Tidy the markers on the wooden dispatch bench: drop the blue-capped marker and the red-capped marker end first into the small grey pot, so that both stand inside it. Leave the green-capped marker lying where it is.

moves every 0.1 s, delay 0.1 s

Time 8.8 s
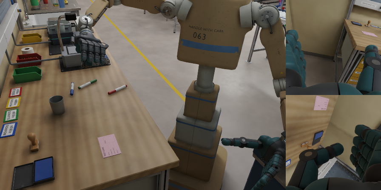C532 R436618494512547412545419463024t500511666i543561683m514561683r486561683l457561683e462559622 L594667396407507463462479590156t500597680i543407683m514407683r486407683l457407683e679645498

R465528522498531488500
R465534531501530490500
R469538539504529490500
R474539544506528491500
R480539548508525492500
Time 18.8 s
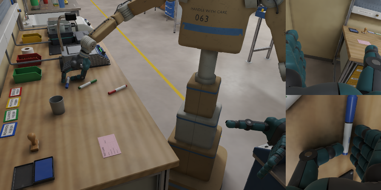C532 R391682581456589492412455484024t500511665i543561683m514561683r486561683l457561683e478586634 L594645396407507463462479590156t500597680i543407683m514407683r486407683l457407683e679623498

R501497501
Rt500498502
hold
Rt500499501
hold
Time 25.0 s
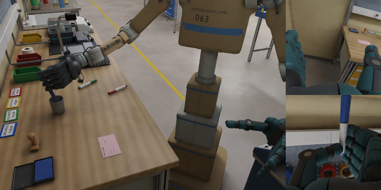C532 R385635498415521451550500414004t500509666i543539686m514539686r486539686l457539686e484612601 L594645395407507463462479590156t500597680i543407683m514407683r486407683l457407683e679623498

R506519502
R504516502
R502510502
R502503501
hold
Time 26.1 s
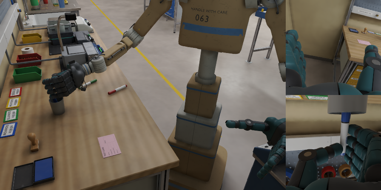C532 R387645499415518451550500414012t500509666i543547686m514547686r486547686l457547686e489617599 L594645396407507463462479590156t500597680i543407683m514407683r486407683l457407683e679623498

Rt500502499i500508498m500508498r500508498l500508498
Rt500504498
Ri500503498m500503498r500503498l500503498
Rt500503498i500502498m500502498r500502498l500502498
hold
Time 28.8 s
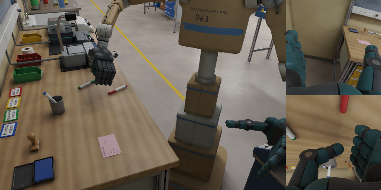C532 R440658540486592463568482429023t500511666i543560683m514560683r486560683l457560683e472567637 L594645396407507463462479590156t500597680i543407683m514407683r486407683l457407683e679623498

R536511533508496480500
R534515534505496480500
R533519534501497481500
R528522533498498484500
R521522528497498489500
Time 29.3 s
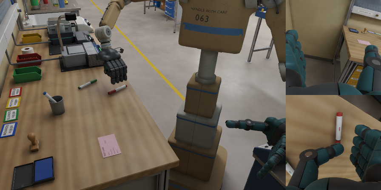C532 R459667557521593470564464432023t500511666i543560683m514560683r486560683l457560683e474563641 L594645396407507463462479590156t500597680i543407683m514407683r486407683l457407683e679623498

R515519521497499493500
R510513514498499496500
R505506508
R502501503
hold
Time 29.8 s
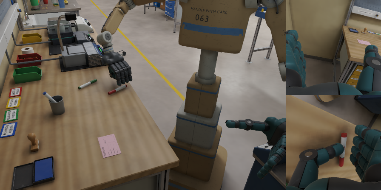C532 R465675565530589467561455435023t500511666i543560683m514560683r486560683l457560683e480570647 L594645396407507463462479590156t500597680i543407683m514407683r486407683l457407683e679623497

hold
R504501498500500500500
R507506495
R507510494
R505511496500500500500
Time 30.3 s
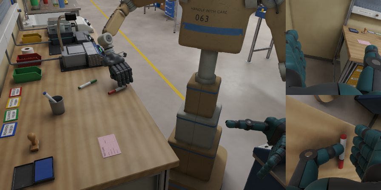C532 R467677564531589467561455435023t500511666i543560683m514560683r486560683l457560683e482574647 L594645396407507463462479590156t500597680i543407683m514407683r486407683l457407683e679623498

R503510498
R502508499
R501505500
R501502501500500500500
hold
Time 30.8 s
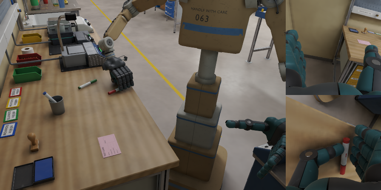C532 R468682562531589467561455435022t500512665i543560683m514560683r486560683l457560683e485583645 L594645396407507463462479590156t500597680i543407683m514407683r486407683l457407683e679623498

Rt500497501
Rt500496502
Rt500495503
Rt500494504i500488500m500488500r500488500l500488500
Rt500493505
Rt500493506i500490501m500490501r500490501l500490501
Rt500492507i500491501m500491501r500491501l500491501
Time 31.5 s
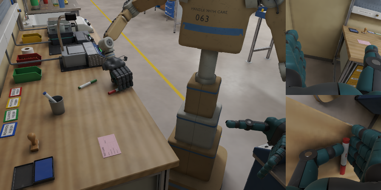C532 R468682562531589467561454435014t500511665i543551684m514551684r486551684l457551684e485583645 L594645396407507463462479590156t500597680i543407683m514407683r486407683l457407683e679623498

Ri500492501m500492501r500492501l500492501
Ri500491501m500491501r500491501l500491501
R500502502t500494506i500491501m500491501r500491501l500491501
Rt500495505i500491501m500491501r500491501l500491501
Rt500497504i500490500m500490500r500490500l500490500
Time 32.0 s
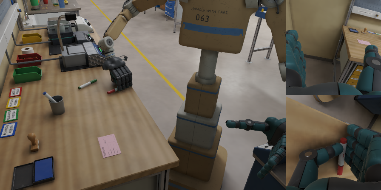C532 R468681562531589466561454435006t500509667i543542686m514542686r486542686l457542685e485583645 L594645396407507463462479590156t500597680i543407683m514407683r486407683l457407683e679623497

Rt500499501i500490499m500490499r500490499l500490499
Rt500501499
Rt500503497
Rt500505495
R499501503t500506494
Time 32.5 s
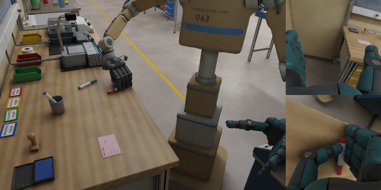C532 R468681562532589466561454436005t500509667i543540686m514540686r486540686l457540686e485583645 L594645395407507463462479590156t500597680i543407683m514407683r486407683l457407683e679623497

R499491501t500507494
R499480499500502500500t500508494
R498473496500507501500
R496473494502512503500
R495475492502516504500
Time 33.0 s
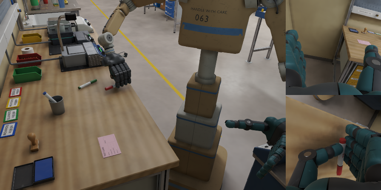C532 R466674561528590465556456430004t500509665i543539686m514539686r486539686l457539686e481574646 L593644396407507463462479590156t500597680i543407683m514407683r486407683l457407683e679623498

R493477491501518504500
R492479490501518504500
R492481490501517503500
R492484490500516502500
R491485490499515502500
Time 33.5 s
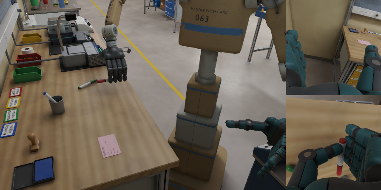C532 R461663555509592462534462414004t500509665i543539686m514539686r486539686l457539686e474553643 L594645396407507463462479590156t500597680i543407683m514407683r486407683l457407683e679623498

R491486490499515502500
R492487491499515502500
R492487490498514501500
R491487490498514501500
R490486489497516501500
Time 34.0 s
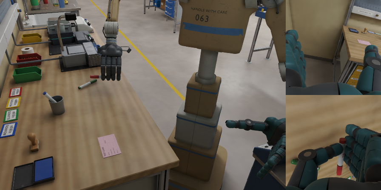C532 R455657549495592460510461409004t500509665i543539686m514539686r486539686l457539686e470543638 L594645396407507463462479590156t500597680i543407683m514407683r486407683l457407683e679623498

R489486488497517501500
R487486487497519501500
R485484485495521501500
R483483482493523500500
R481483480492525500500
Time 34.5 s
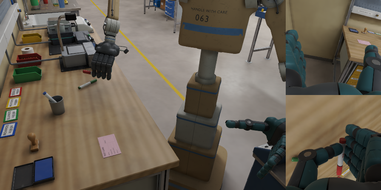C532 R446650541479589459479455413004t500509665i543539686m514539686r486539686l457539686e468543635 L594645396407507463462479590156t500597680i543407683m514407683r486407683l457407683e679623498

R478483479491526500500
R477483479490526499500
R477484478489525498500
R477485477488525498500
R477485477486525498500
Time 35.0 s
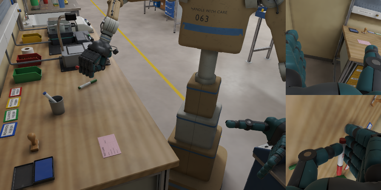C532 R433643529461582459441443442004t500509665i543539686m514539686r486539686l457539686e469561635 L594645396407507463462479590156t500597680i543407683m514407683r486407683l457407683e679623498

R477485477485524498500
R477486477485523497500
R476487477484523497500
R476488476483523497500
R477489477482522496500
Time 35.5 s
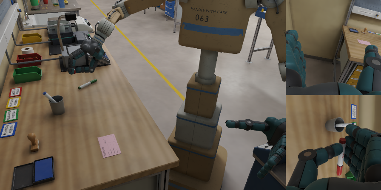C532 R419636516446573458422438491004t500509665i543539686m514539686r486539686l457539686e470582626 L594645396407507463462479590156t500597680i543407683m514407683r486407683l457407683e679623498

R477489477481521496500
R477489478481520496500
R477490478481519496500
R477490479480519495500
R478491479479518495500
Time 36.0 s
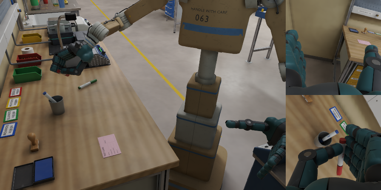C532 R405632503436564458424451542004t500509665i543539686m514539686r486539686l457539686e472596611 L594645396407507463462479590156t500597680i543407683m514407683r486407683l457407683e679623498

R479492480479517496500
R480494481478517496500
R482495483478516496500
R485496486480513496500
R488497489482511497500
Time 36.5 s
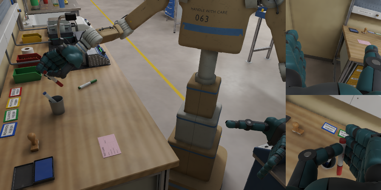C532 R393629492427553456440482578004t500509665i543539686m514539686r486539686l457539686e474603597 L594645396407507463462479590156t500597680i543407683m514407683r486407683l457407683e679623498

R492499494486509498500
R496499497490506498500
R499499499494503499500
hold
hold
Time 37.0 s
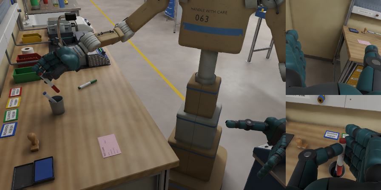C532 R389629489424547456450501587004t500509665i543539686m514539686r486539686l457539686e476606592 L594645396407507463462479590156t500597680i543407683m514407683r486407683l457407683e679623498

hold
R497500503498500504500
R494503504496500508500
R496506506495499509500
R501506506494499510500
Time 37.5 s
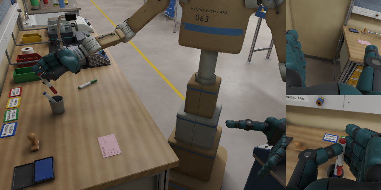C532 R387631490421540454450500587004t500509665i543539686m514539686r486539686l457539686e477607593 L594645396407507463462479590156t500597680i543407683m514407683r486407683l457407683e679623498

R505507506495500509500
R508509505495500508500
R508512505496500508500
R508514505496500506500
R507516504498500504500
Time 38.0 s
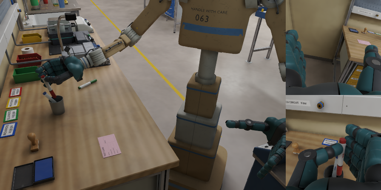C532 R389637492416523451449499586004t500509665i543539686m514539686r486539686l457539686e485614596 L594645396407507463462479590156t500597680i543407683m514407683r486407683l457407683e679623498

R506516503
R505514502500500500500
R503508502
R502503502
hold
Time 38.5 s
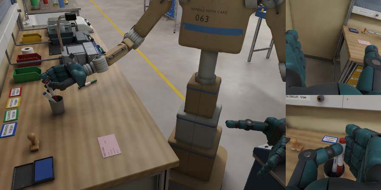C532 R391644493416521450449499586004t500509665i543539686m514539686r486539686l457539686e490618596 L594645396407507463462479590156t500597680i543407683m514407683r486407683l457407683e679623498

hold
hold
Rt500482511i500514501m500514501r500514501l500514501
Rt500480512
Rt500480512i500514501m500514501r500514501l500514501
Rt500486507i500511499m500511499r500511499l500511499
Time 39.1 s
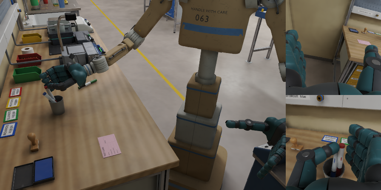C532 R391644494416521450449499586026t500498673i543550687m514550687r486550687l457550687e490618596 L594645396407507463462479590156t500597680i543407683m514407683r486407683l457407683e679623498

Rt500499501i500507498m500507498r500507498l500507498
Rt500505498i500505497m500505497r500505497l500505497
Ri500504497m500504497r500504497l500504497
Rt500506498
hold
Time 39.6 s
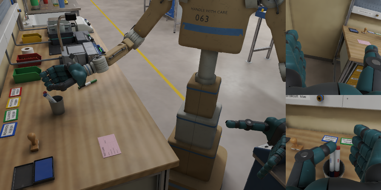C532 R391644494416521450449499586038t500495675i543559684m514559684r486559684l457559684e490618596 L594645396407507463462479590156t500597680i543407683m514407683r486407683l457407683e679623498

hold
hold
R506490504t500460506i500481500m500481500r500481500l500481500
R511482507500500499500t500459506i500487500m500487500r500487500l500487500
R513478509502500496500t500454505i500495500m500495500r500495500l500495500
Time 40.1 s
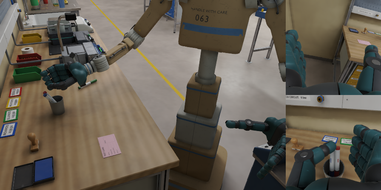C532 R392642494416521450449499586041t500486678i543552684m514552684r486552684l457552684e490618597 L594645395407507463462479590156t500597680i543407683m514407683r486407683l457407683e679623498

R513478509505500492500t500467502i500509500m500509500r500509500l500509500
R514479509507500489500t500469500i500513500m500513500r500513500l500513500
R515480508508500488500
R516480509509500486500
R517480510509499485500
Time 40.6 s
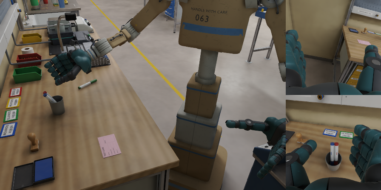C532 R400632499421541454449500586093t500441681i543560684m514560684r486560684l457560684e483611606 L594645396407507463462479590156t500597680i543407683m514407683r486407683l457407683e679623498

R518481511509499486500
R518482512508500487500
R517485510506500490500
R514488508504500494500
R508492505502500497500
